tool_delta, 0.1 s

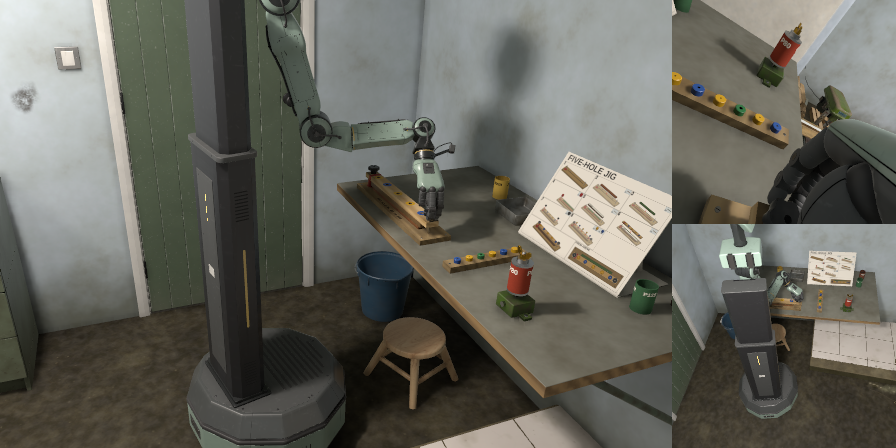R 316 762 1688, 1 100 -3, 6 -3 -100, 27, tips 19 29 148, 30 74 150, 7 78 150, -14 52 67. Base. Camera 854, 1 43 90, 100 -2 0

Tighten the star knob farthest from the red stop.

R497498500500498509485t508531490i498484494m500481492r500500500 B500500500
